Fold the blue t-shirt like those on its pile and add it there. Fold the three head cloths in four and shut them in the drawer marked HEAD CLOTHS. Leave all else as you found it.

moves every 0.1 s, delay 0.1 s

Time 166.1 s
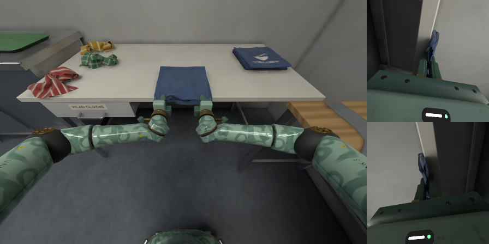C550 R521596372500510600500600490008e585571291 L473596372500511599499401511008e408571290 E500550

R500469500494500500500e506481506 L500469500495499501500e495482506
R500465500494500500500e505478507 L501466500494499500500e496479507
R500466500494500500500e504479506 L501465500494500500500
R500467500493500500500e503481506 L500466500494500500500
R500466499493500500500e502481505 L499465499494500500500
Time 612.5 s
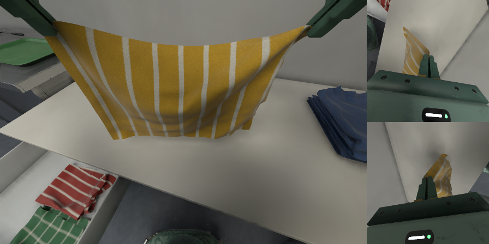C550 R546514306500589545500545411002e610492262 L448514306500589545500455589002e384493262 E500550

hold
hold
hold
hold
B495501497
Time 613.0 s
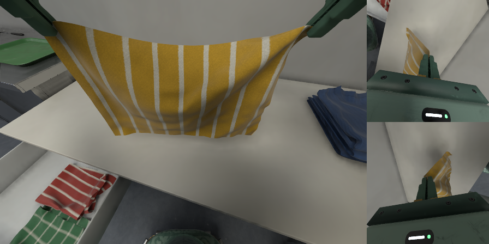C550 R546514306500589545500545411002e610492262 L448514306500589545500455589002e384493262 E500550

B485502489
B472504478
B459507468
B449509461
B443510456
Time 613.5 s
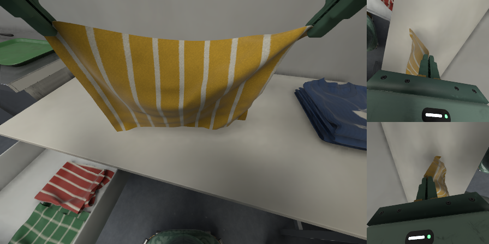C550 R546514306500589545500545411002e610492257 L448514306500589545500455589002e385493260 E500550

B439511453
B439511452
B443511455
B450509461
B459507469
